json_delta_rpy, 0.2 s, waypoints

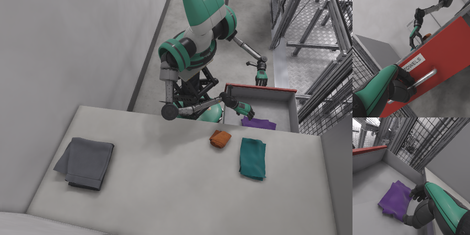R 485 -31 834, 16 12 -98, 82 53 20, 50, tips 15 14 124, 21 79 125, 4 79 125, -12 80 121, -28 82 109. L 394 281 722, 37 -52 -77, -44 63 -64, 0, tips 17 -40 123, 23 -53 125, 6 -52 125, -12 -56 121, -27 -55 109. Base. Camera 709 -722 1950, -40 29 -87, 68 72 -8

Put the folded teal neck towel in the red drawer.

{"right": {"position": {"x": 0.4, "y": -1.0, "z": 35.7}, "rotation": {"roll": 0.1, "pitch": -0.5, "yaw": -1.5}, "thumb": {"thumb_x": 0.1, "thumb_y": -0.2, "thumb_z": 0.0}, "index": {"index_x": 0.0, "index_y": 0.1, "index_z": 0.0}, "middle": {"middle_x": 0.0, "middle_y": 0.1, "middle_z": 0.0}, "ring": {"ring_x": 0.0, "ring_y": 0.2, "ring_z": 0.0}, "little": {"little_x": 0.1, "little_y": 0.2, "little_z": 0.0}}, "left": {"position": {"x": 1.0, "y": 1.6, "z": 2.8}, "rotation": {"roll": -0.4, "pitch": 0.4, "yaw": 0.3}, "thumb": {"thumb_x": 3.8, "thumb_y": -34.6, "thumb_z": -19.8}, "index": {"index_x": -3.5, "index_y": 17.9, "index_z": -9.0}, "middle": {"middle_x": -1.0, "middle_y": 8.8, "middle_z": -5.2}, "ring": {"ring_x": 0.5, "ring_y": 3.5, "ring_z": -1.6}, "little": {"little_x": -0.2, "little_y": 3.6, "little_z": -0.9}}, "base": {"forward": 0.0, "left": 0.1, "turn_left": 0.0}}
